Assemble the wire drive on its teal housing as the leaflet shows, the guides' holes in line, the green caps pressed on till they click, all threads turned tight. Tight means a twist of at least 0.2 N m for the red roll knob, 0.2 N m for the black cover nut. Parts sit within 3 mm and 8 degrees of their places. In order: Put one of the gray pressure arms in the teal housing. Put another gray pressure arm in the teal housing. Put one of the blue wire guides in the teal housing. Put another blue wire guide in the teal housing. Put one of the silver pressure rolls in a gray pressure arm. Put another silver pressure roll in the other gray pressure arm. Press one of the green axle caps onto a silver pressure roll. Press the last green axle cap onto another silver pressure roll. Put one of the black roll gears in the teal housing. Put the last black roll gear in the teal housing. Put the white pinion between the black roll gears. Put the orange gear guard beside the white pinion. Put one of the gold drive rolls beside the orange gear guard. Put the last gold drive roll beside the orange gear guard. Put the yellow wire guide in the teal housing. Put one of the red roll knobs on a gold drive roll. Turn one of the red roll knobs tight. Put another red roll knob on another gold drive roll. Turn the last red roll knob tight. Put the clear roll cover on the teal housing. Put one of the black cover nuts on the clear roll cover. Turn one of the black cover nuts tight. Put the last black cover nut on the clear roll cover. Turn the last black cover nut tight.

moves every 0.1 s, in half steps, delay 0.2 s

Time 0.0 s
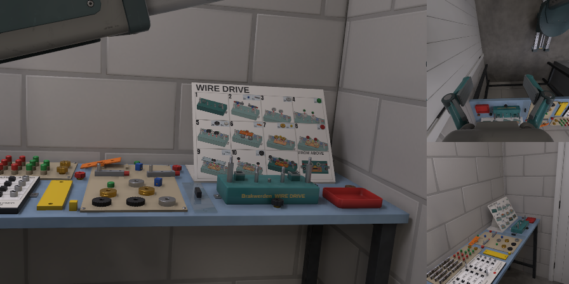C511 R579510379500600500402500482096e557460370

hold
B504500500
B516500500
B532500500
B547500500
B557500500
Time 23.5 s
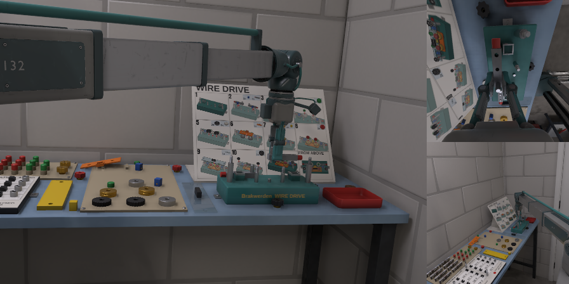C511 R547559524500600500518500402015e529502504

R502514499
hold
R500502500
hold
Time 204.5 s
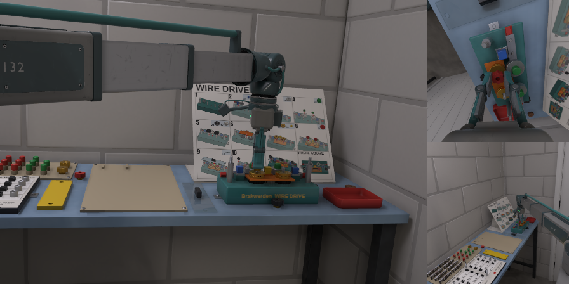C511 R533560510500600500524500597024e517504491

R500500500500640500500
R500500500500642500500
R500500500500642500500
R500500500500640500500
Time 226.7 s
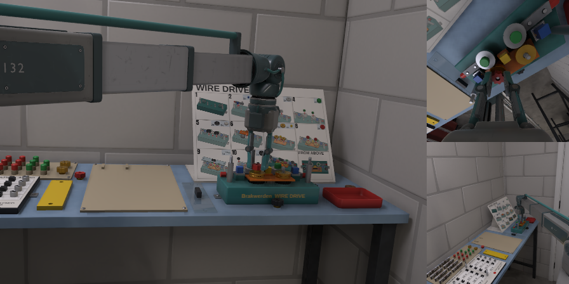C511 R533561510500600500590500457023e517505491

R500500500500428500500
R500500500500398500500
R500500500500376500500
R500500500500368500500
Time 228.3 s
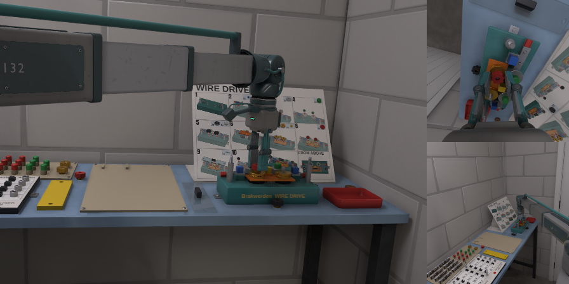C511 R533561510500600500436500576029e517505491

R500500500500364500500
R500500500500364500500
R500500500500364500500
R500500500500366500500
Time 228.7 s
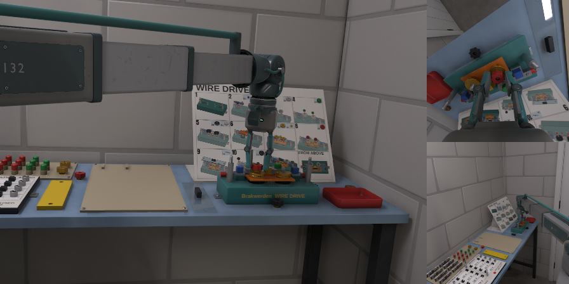C511 R533561510500600500400500507029e517505491

R500500500500366500500
R500500500500366500500
R500500500500366500500
R500500500500372500500
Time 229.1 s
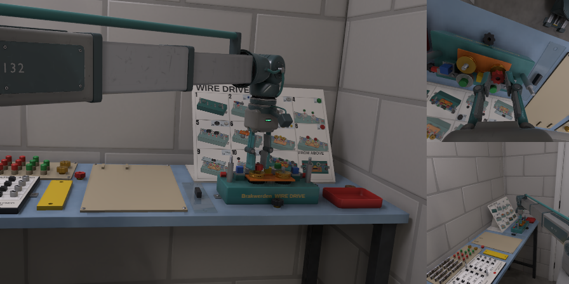C511 R533561510500600500419500442029e517505491

R500500500500410500500
R500500500500452500500
hold
hold
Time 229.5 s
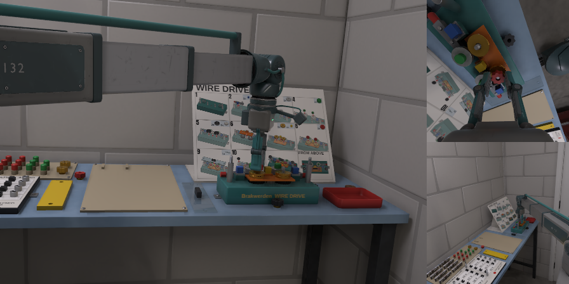C511 R533561510500600500474500404029e517505491

hold
R500500500500516500471
R500500500500536500500
R500500500500572500500
R500500500500602500500
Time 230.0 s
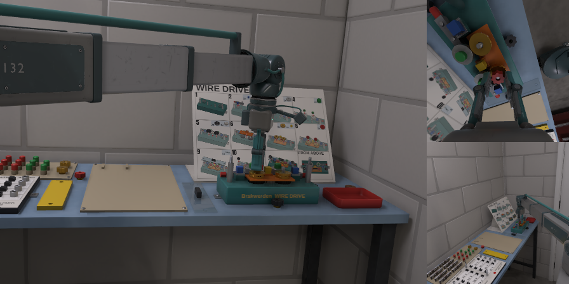C511 R533561510500600500473500404029e517505491

R500500500500624500500
R500500500500632500500
R500500500500634500500
R500500500500634500500
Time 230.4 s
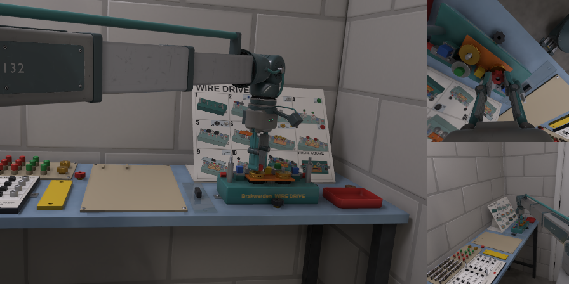C511 R533561510500600500429500429023e517505491

R500500500500636500500
R500500500500636500500
R500500500500636500500
R500500500500634500500
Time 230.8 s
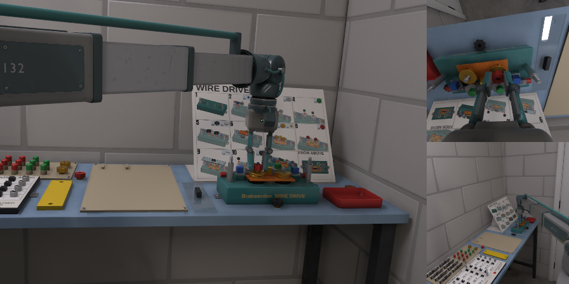C511 R533561510500600500400500500023e517505491

R500500500500634500500
R500500500500634500500
R500500500500634500500
R500500500500634500500
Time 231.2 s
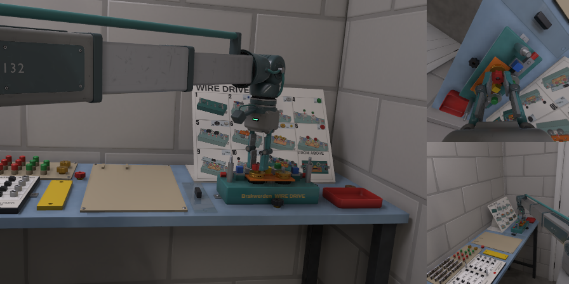C511 R533561510500600500430500572023e517505491

R500500500500636500500
R500500500500636500500
R500500500500636500500
R500500500500634500500
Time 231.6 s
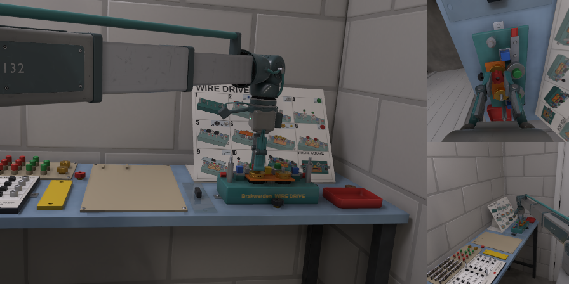C511 R533562510500600500502500600023e517505491

R500500500500636500500
R500500500500632500500
R500500500500608500500
R500500500500578500500
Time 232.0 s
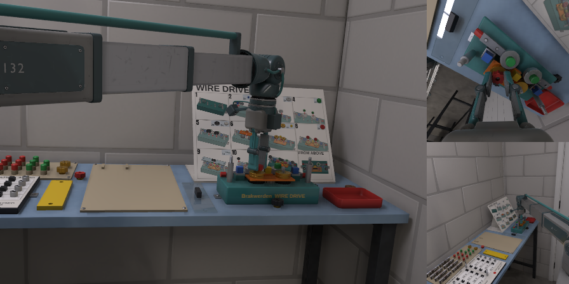C511 R533562510500600500579500562024e517505491

R500500500500556500500
R500500500500548500500
R500500500500546500500
R500500500500546500500
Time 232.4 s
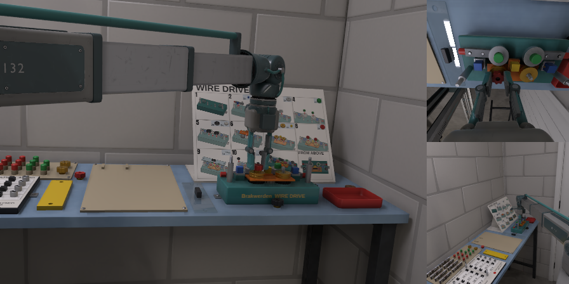C511 R533562510500600500598500520024e517505491

R500500500500546500500
R500500500500546500500
R500500500500546500500
R500500500500546500500
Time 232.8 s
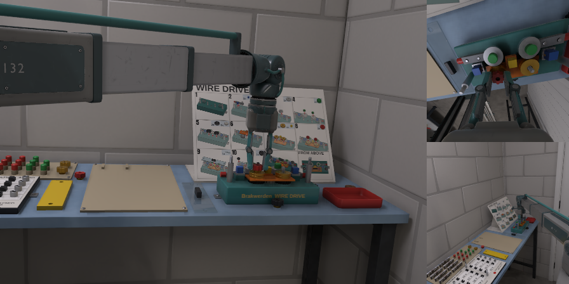C511 R533562510500600500600500496024e517505491

R500500500500546500500
R500500500500542500500
R500500500500530500500
R500500500500518500500
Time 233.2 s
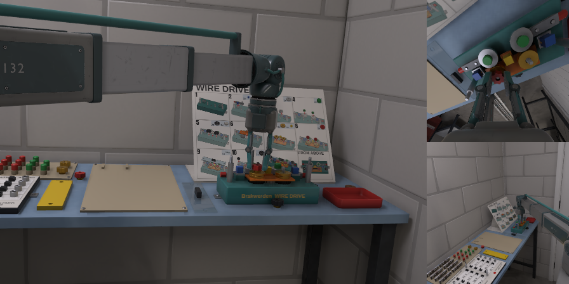C511 R533562510500600500595500470024e517505491

hold
hold
hold
R500500500500486500510
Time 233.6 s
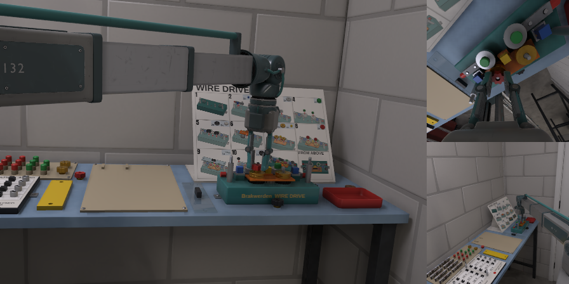C511 R533562510500600500591500458024e517505491

R500500500500466500506
R500500500500432500500
R500500500500406500500
R500500500500388500500
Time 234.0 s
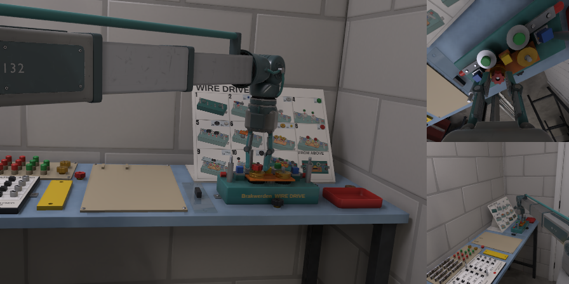C511 R533562510500600500595500468033e517505491

R500500500500382500500
R500500500500380500500
R500500500500380500500
R500500500500380500500
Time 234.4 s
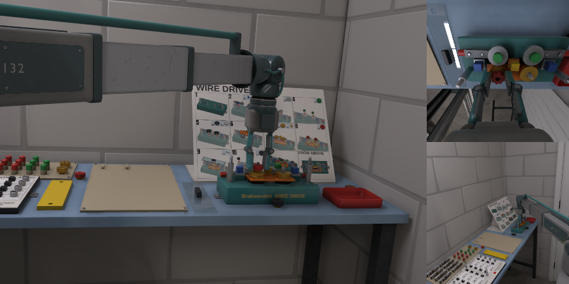C511 R533562510500600500595500531030e517505491

R500500500500378500500
R500500500500378500500
R500500500500386500500
R500500500500420500500
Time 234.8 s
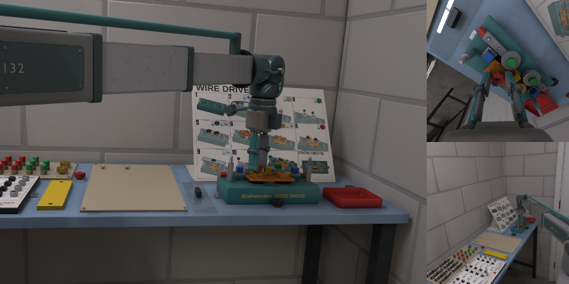C511 R533562510500600500551500586030e517505491

R500500500500458500500
R500500500500486500500
hold
hold
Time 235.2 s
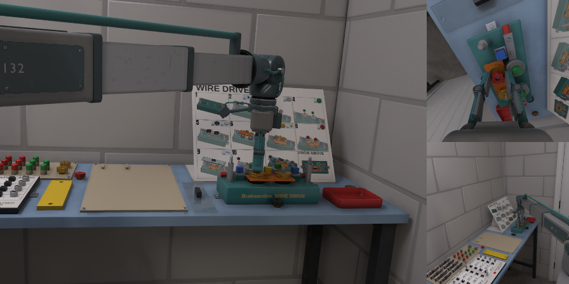C511 R533562510500600500509500600030e517505491

R500500500500516500471
R500500500500536500500
R500500500500568500500
R500500500500594500500
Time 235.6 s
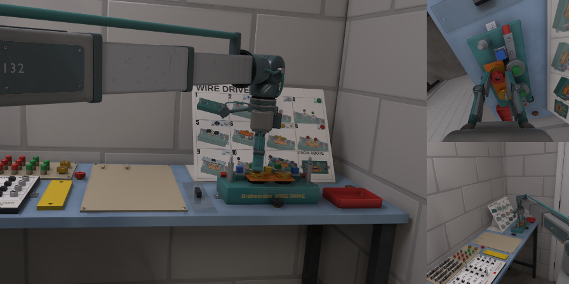C511 R533562510500600500513500599029e517505491

R500500500500612500500
R500500500500616500500
R500500500500596500500
R500500500500570500500
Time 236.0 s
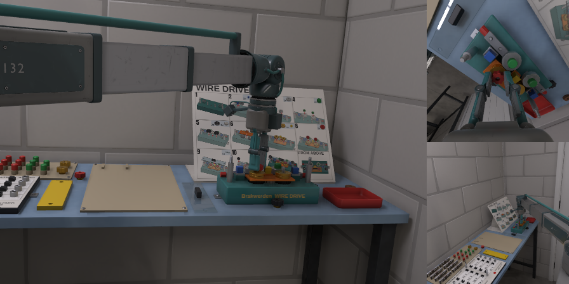C511 R533562510500600500568500573024e517505491

R500500500500494500500
hold
hold
hold
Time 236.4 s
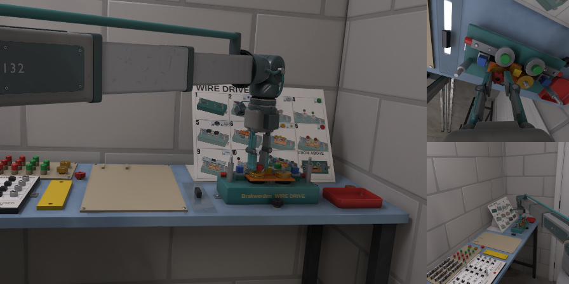C511 R533562510500600500579500562024e517505491

hold
R500500500500500500510
R500500500500500500507
hold
hold
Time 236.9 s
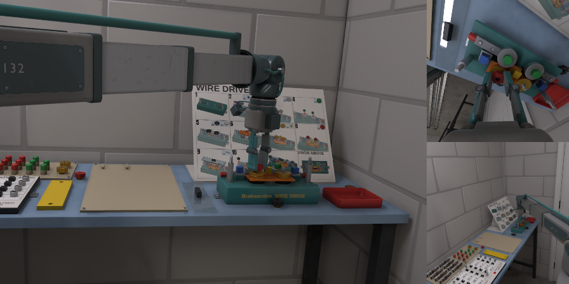C511 R533562510500600500577500564023e517505491

hold
hold
R500482500500498500500
R496462500500494500505
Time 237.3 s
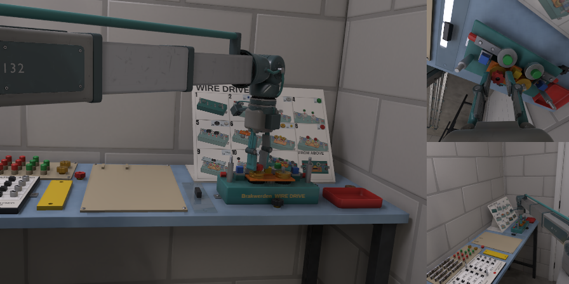C511 R533562510500600500577500564030e517505491

R481436504500478500500
R458426508500462500500
R425436514500446500500
R395458519500438500500
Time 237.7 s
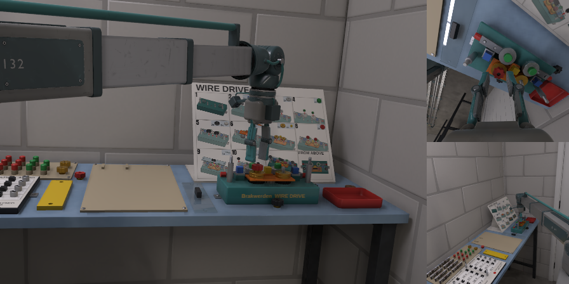C511 R531555511500600500572500569035e516500491

R377486523500436500500
R371506524500434500500
R371518524500436500500
R371522524500434500500
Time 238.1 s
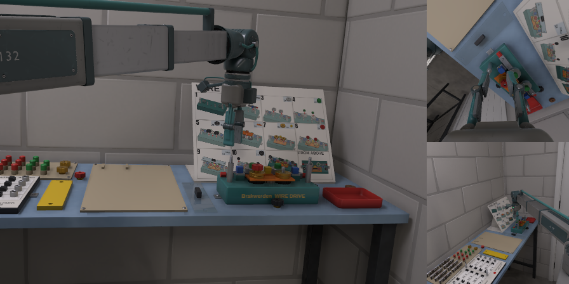C511 R514548514500600500543500590035e502493493

R371522524500434500500
R371524524499434503500
R371524524499436503500
R369524525499436503500
